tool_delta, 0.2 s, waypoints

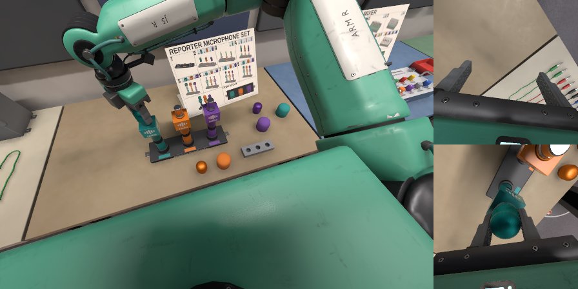R -231 344 302, 0 100 0, 85 0 -53, 42. L -554 270 172, 0 100 -1, -58 -1 -82, 110. Base. Camera 567, 0 86 51, 100 0 0

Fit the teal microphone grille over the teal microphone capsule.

R500499504500501531490 L500500501 B500500500
